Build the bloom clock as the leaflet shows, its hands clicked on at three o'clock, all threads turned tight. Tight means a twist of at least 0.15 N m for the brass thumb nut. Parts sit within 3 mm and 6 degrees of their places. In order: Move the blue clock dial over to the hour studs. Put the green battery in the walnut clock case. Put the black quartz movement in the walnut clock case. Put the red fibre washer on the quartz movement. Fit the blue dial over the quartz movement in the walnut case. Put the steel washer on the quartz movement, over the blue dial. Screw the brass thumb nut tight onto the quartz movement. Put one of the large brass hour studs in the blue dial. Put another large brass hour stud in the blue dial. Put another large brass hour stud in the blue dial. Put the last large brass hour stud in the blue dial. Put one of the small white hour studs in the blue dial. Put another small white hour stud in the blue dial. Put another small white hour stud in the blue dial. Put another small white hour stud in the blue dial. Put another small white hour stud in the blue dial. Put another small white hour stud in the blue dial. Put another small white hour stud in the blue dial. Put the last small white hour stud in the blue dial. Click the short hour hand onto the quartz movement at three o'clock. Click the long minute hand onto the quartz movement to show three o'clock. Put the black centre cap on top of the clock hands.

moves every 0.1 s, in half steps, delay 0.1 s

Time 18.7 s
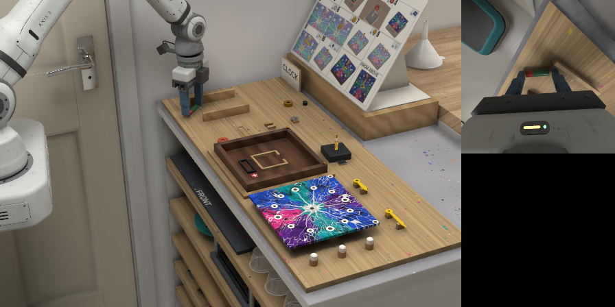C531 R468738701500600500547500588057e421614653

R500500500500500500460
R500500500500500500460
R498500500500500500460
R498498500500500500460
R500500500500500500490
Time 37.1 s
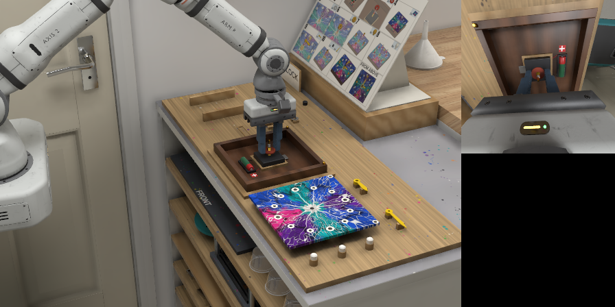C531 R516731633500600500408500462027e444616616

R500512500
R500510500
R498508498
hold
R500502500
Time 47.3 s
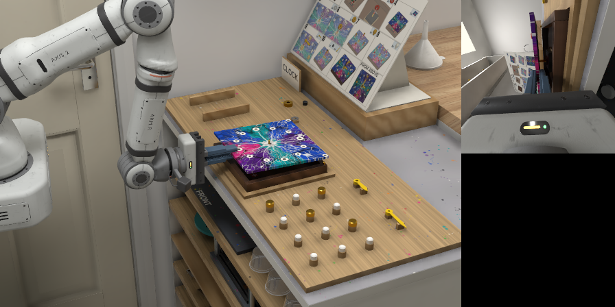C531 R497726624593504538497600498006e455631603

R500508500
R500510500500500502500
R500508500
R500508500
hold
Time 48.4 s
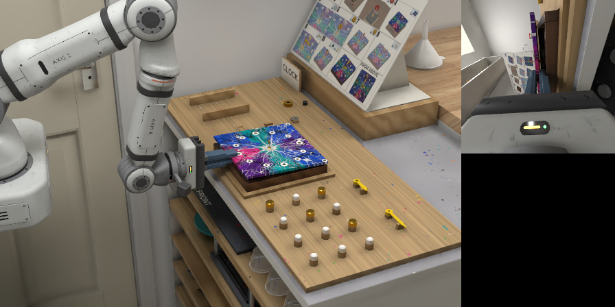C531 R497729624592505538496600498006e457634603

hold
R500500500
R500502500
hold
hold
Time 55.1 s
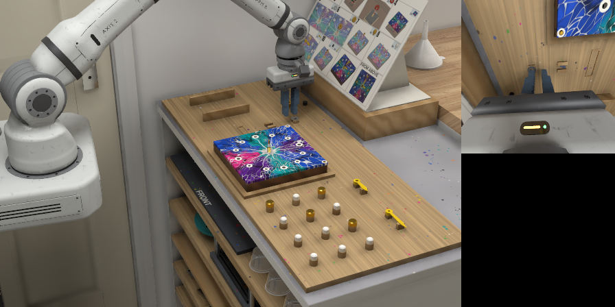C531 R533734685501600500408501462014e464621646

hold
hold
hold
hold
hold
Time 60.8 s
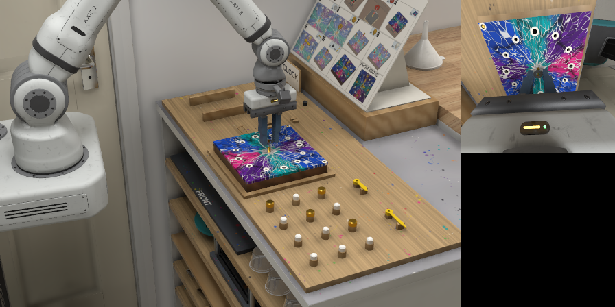C531 R517725633500600500408500462019e455598619

R498510500
R498510500
R500512500
R500512500
R500510500
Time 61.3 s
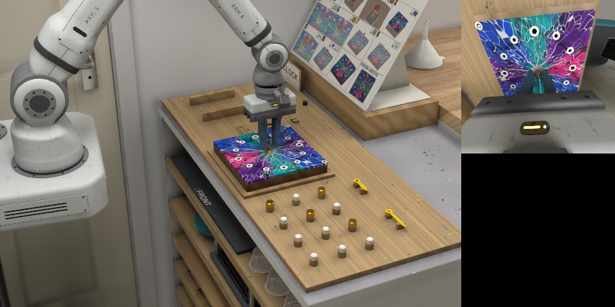C531 R517728633500600500408500462019e457599619

R500510500
R500510500
R500508500
hold
hold
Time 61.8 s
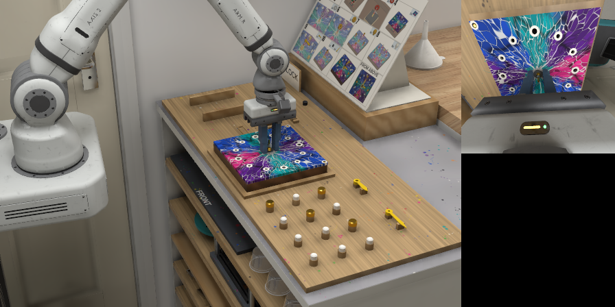C531 R517731633500600500408500462019e458601620

hold
R500500500500500500517
hold
hold
hold
hold
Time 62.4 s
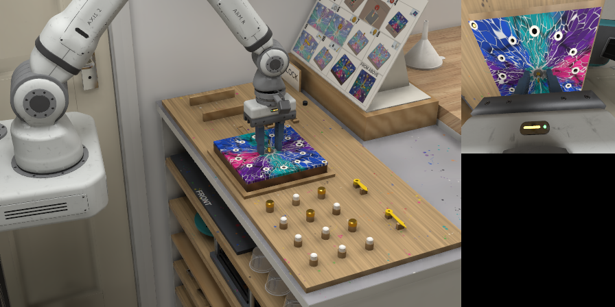C531 R517731633500600500408500462036e458601620

hold
R501490506
R504470518
R510458545
R517460577
R521474605
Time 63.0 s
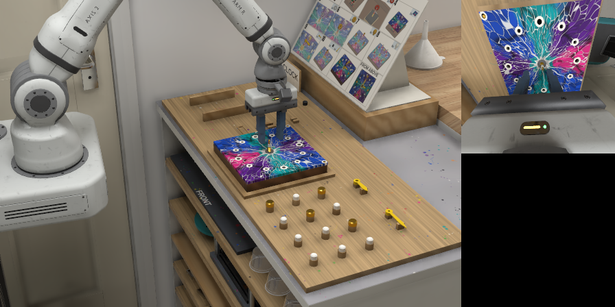C531 R518725639501600500408501462036e456599621

R526490620
R527498628
R527500630
R527500630
R527500628
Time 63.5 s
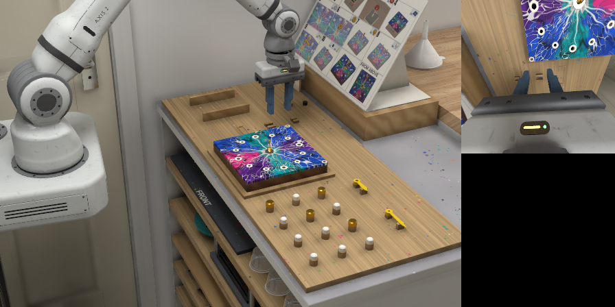C531 R525723671500600499408500462036e458606636

R527502630
R527502630
R524516616
R520540593
R513558559
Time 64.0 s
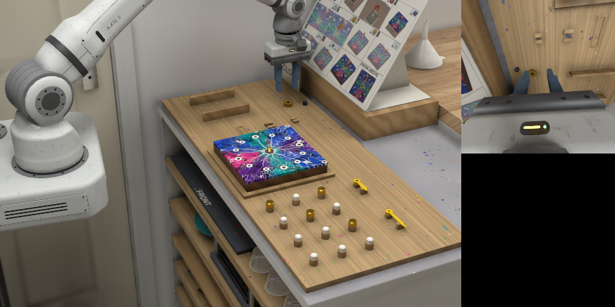C531 R531725703500600500408500462036e463621654

R506558528
R503540506
R500518500
R500504500
hold
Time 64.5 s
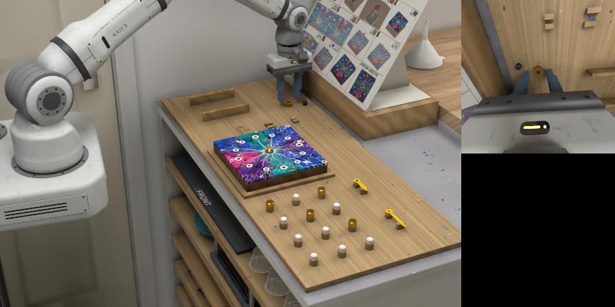C531 R532735709500600500408500462036e467632659

hold
hold
R498516500
R498528502
R498524502
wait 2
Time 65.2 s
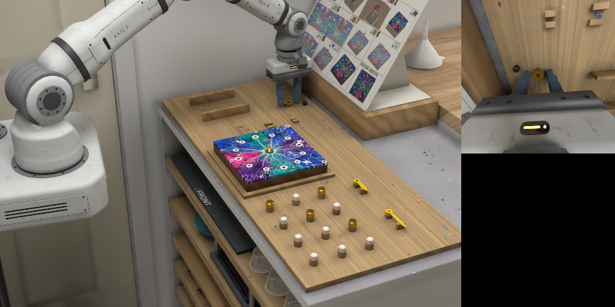C531 R532739709500600500408500462036e467634660

hold
R500500500
R500500500500500500464
hold
hold
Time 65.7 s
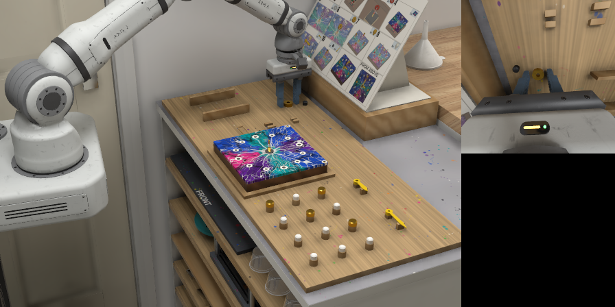C531 R532739709500600500408500462036e467634660

hold
hold
hold
R497490492500498500500
R494476478500494500500
R490458457500486500500
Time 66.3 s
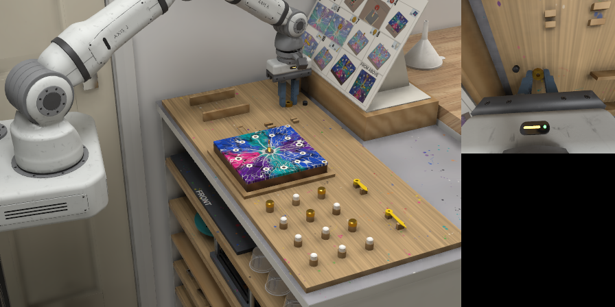C531 R532739708500600500408500461023e467634660

R486446435500474500500
R482444413500462502500
R479452395500452502500
R476466384500444500500
R474476380500440500500
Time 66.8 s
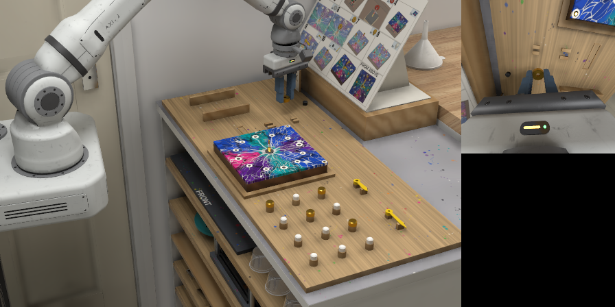C531 R528727690500600501421500438023e463617649

R473482378498438500500
R473484378498436500500
R474486380500438502500
R474486380500442502500
R476488386500448500500
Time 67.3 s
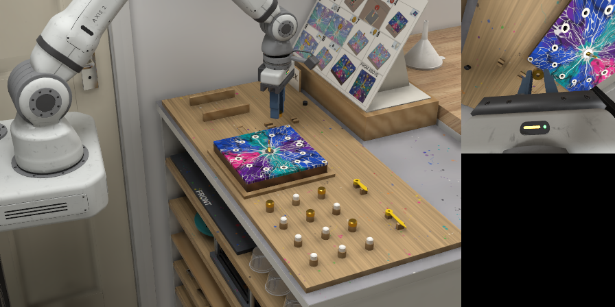C531 R522722659500600500465500406023e457602632

R479488395500456500500
R483496415498470500500
R489506439498482500500
R493510466
R497506486
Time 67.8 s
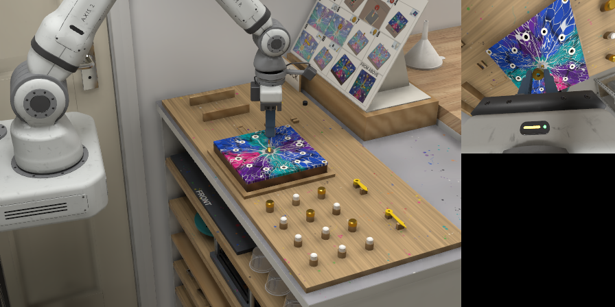C531 R517721634500600500498500400023e453596619

R498500496500500500500
R500500500
hold
hold
hold
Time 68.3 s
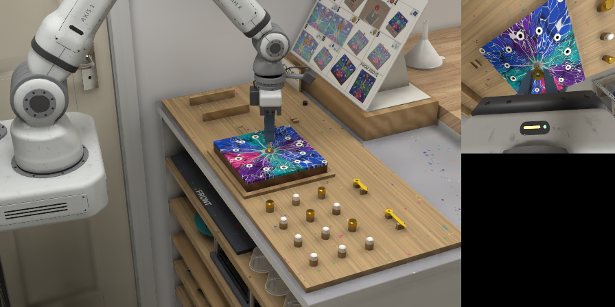C531 R516722633500600500499500400023e453596619

hold
R500500500
R500502500
R500504500
R500508500
R500510500
R500510500
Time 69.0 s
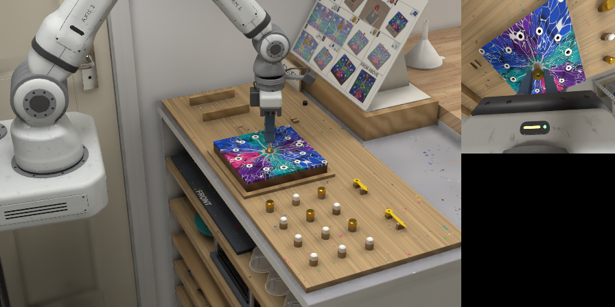C531 R517723633500600500499500400023e454597619

R500510500
R500510500
R500510500
R500508500
R498508498
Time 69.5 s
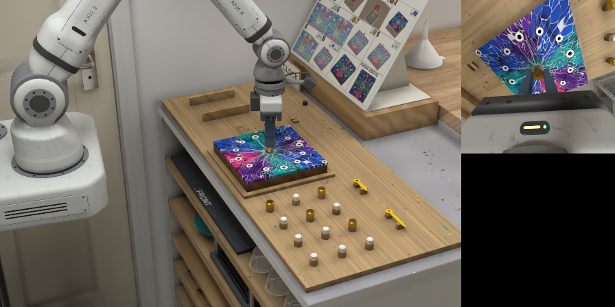C531 R517726633500600500499500400023e455598619

R498510498
R500510500
R500510500
R500510500
R500510500
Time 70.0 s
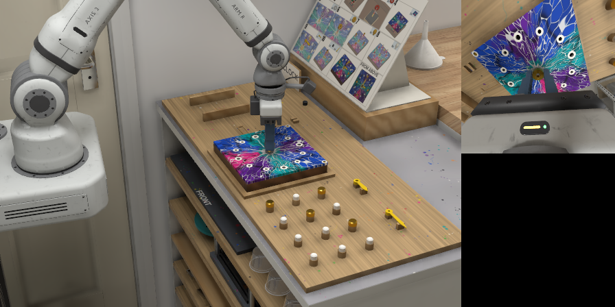C531 R517728633500600500499500400023e457599619

R500508500
hold
hold
R500502500500546500500
R500502500500592500500
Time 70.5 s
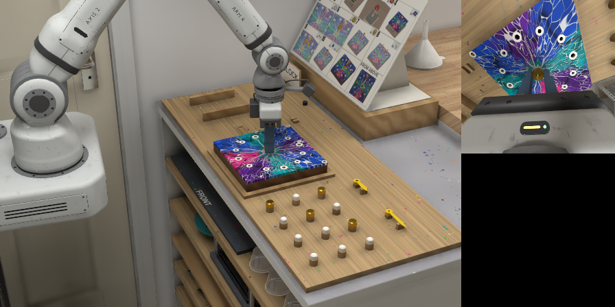C531 R517730633500600500499500400022e458600620

R500502500498614500500
R500502500498616500500
R500502500498616500500
R500502500500618500500
R500502500500618500500
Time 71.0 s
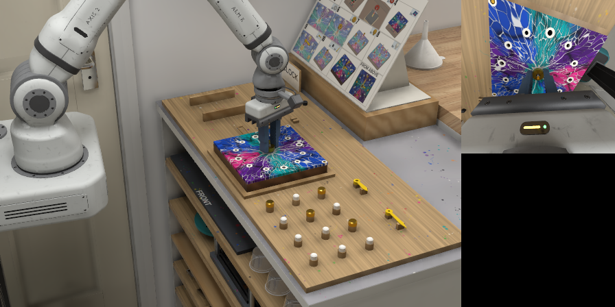C531 R517730633501600500420501440022e458600620

R500502500498618502500
R500502500498616502500
R500502500498618500500
R500502500500618500500
R500502500500618500500
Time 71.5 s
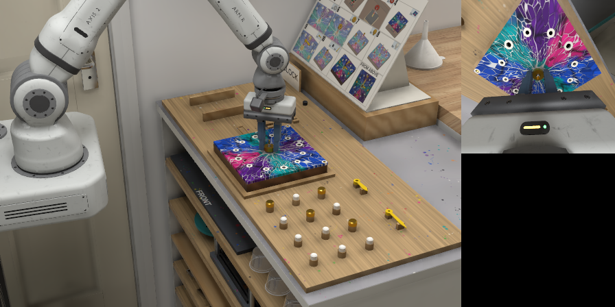C531 R517730633500600500408500538022e458600620

R500502500500616500500
R500502500498616500500
R500502500498618500500
R500502500498618500500
R500502500500616500500
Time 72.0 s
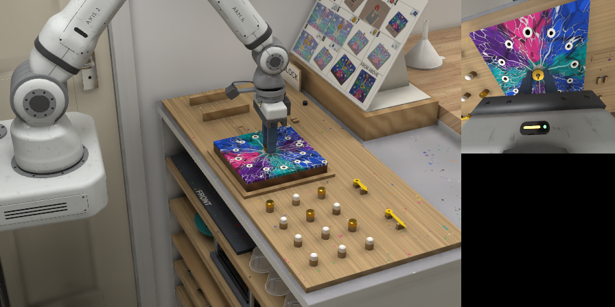C531 R517730633500600500486500599022e458600620

R500502500500616500500
R500502500500618500500
R500502500498618500500
R500502500498618500500
R500502500498618500500
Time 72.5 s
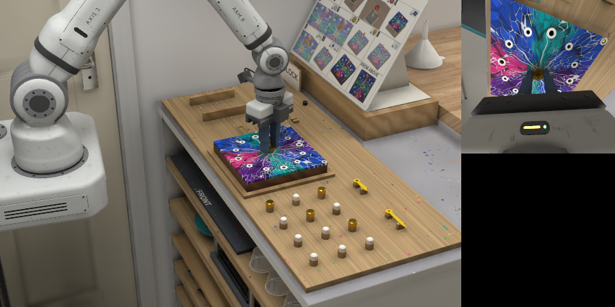C531 R517730633500600500578500563022e458600620

R500502500500616500500
R500502500500616500500
R500502500500618500500
R500502500498618500500
R500502500498618500500
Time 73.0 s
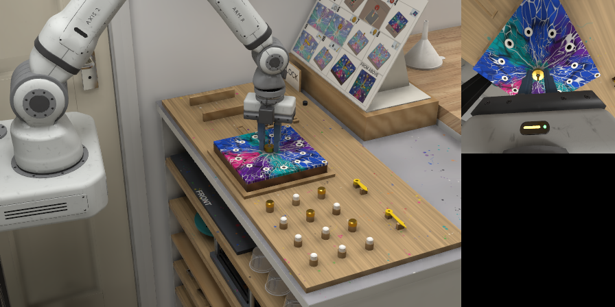C531 R517730633500600500594500465022e458600620

R500502500500610500500
R500502500500570500500
R500502500500528500500
hold
hold
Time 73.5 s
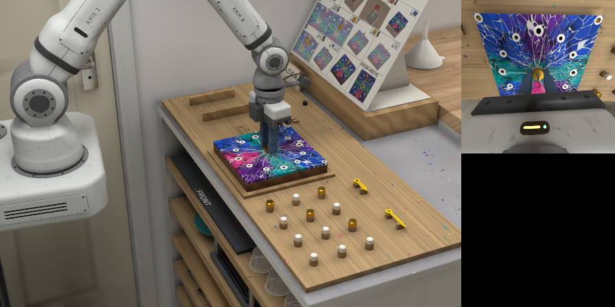C531 R517730633500600500547500412022e458600620

R500502500500500502510
R500502500500500502509
hold
hold
R500498500500492500500
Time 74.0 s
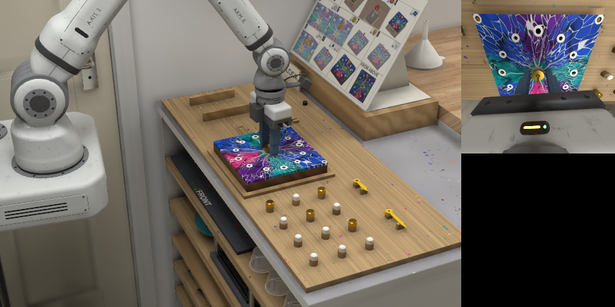C531 R517730633500600500547500412031e458600620

R500498500500454500500
R500498500500412500500
R500498500502388500500
R500498500502382500500
R500500500502380500500
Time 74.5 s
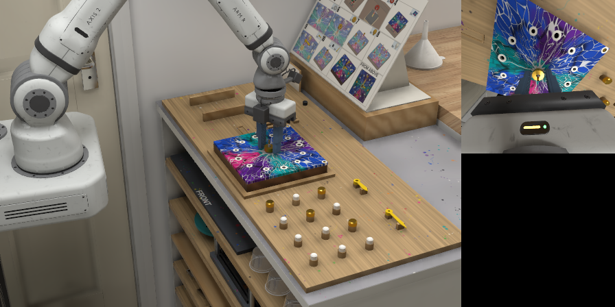C531 R517730633500600500585500447031e458600620

R498500500500380500500
R498500500500382500500
R500498500502382500500
R500498500502382500500
R500500498500382500500
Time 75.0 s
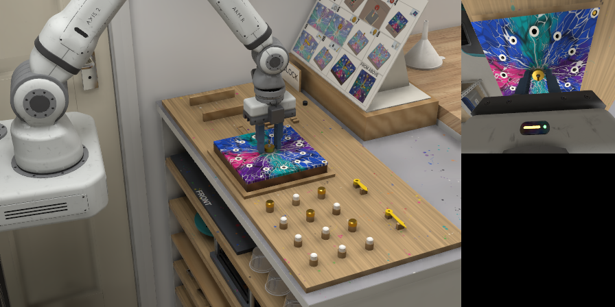C531 R516730633500600500588500548031e458600620

R498500500500382500500
R500500500500382502500
R500498500500382502500
R500500500500382500500
R500500500502382500500
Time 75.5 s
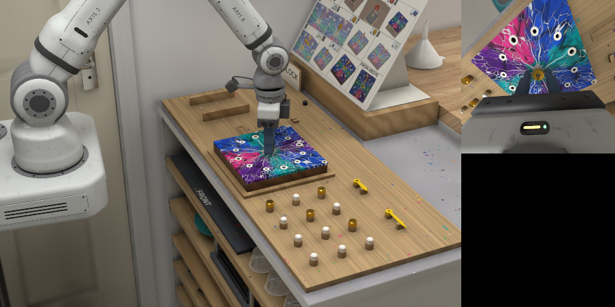C531 R517730633500600500502500600031e458600620

R500500500502380500500
R500500498500380500500
R498500500500382500500
R498498500500382502500
R500498500500382502500
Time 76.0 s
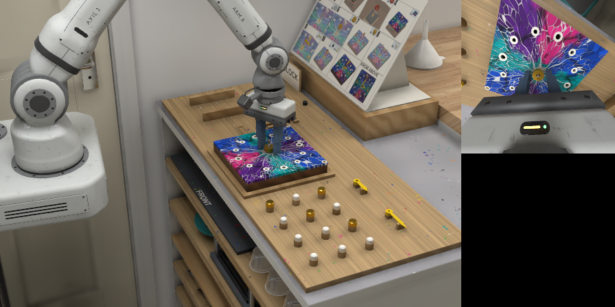C531 R516730633500600500414500550031e458600620

R502500500502382500500
R500500500502382500500
R500500500502382500500
R500500500500382500500
R500500500500382500500
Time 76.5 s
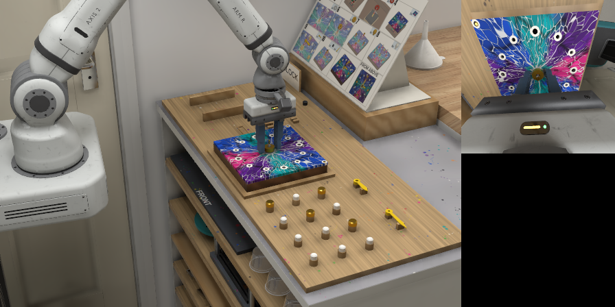C531 R516730633500600500414500450031e458600620

R500500500502388500500
R500500500502428500500
R500500500500472500500
hold
hold
